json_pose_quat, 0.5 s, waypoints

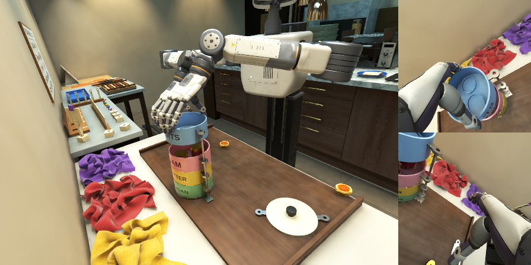R 578 -112 186, -1 -1 -100, 99 -16 0, 96, tips 15 -30 112, 21 123 113, 4 123 114, -12 124 110, -29 119 91. L 681 92 252, 2 -2 -100, -99 16 -2, 96, tips 15 23 117, 21 -115 119, 5 -114 122, -12 -110 120, -28 -106 101. Base. Camera 1019 556 488, -58 -69 -43, -73 68 -10
{"right": {"position": [0.578, -0.112, 0.186], "rotation": [0.002, 0.763, 0.647, -0.005], "gripper": 0.096, "thumb": [0.015, -0.030, 0.112], "index": [0.021, 0.123, 0.113], "middle": [0.004, 0.123, 0.114], "ring": [-0.012, 0.124, 0.110], "little": [-0.029, 0.119, 0.091]}, "left": {"position": [0.681, 0.092, 0.252], "rotation": [0.001, -0.650, 0.760, -0.012], "gripper": 0.096, "thumb": [0.015, 0.023, 0.117], "index": [0.021, -0.115, 0.119], "middle": [0.005, -0.114, 0.122], "ring": [-0.012, -0.110, 0.120], "little": [-0.028, -0.106, 0.101]}, "base": [0.000, 0.000, 0.000]}

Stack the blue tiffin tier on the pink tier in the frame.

{"right": {"position": [0.577, -0.112, 0.186], "index": [0.021, 0.123, 0.112], "middle": [0.004, 0.124, 0.114], "ring": [-0.013, 0.125, 0.110], "little": [-0.029, 0.120, 0.089]}, "left": {"position": [0.681, 0.092, 0.242], "thumb": [0.012, 0.010, 0.121], "index": [0.020, -0.102, 0.124], "middle": [0.004, -0.106, 0.123], "ring": [-0.010, -0.103, 0.122], "little": [-0.028, -0.105, 0.102]}}
